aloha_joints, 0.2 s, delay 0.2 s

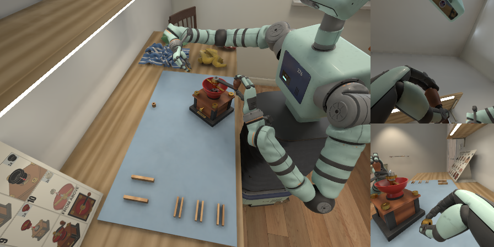R joints 61 56 -27 78 160 -103 20, 514 -188 126, -59 49 -64, 55 82 12, 5, tips 13 26 104, 14 51 106, 5 38 52. L joints 16 33 -15 139 134 -23 -66, 361 48 202, 30 -95 -8, -7 7 -100, 35, tips 13 -13 104, 20 -58 105, 5 -63 106. Torso joints 181. Camera 598 555 594, -6 -65 -76, -100 9 0
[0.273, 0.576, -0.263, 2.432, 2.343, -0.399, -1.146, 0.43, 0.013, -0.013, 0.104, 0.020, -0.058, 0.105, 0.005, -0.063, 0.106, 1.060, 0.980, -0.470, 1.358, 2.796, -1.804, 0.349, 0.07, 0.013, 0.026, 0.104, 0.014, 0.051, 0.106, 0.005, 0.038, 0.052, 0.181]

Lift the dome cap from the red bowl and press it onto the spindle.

[0.270, 0.572, -0.263, 2.429, 2.345, -0.404, -1.148, 0.24, 0.012, -0.026, 0.102, 0.020, -0.053, 0.103, 0.005, -0.056, 0.105, 0.868, 0.948, -0.406, 1.362, 2.732, -1.731, 0.411, 0.00, 0.014, 0.034, 0.102, 0.015, 0.041, 0.103, 0.005, 0.038, 0.052, 0.182]
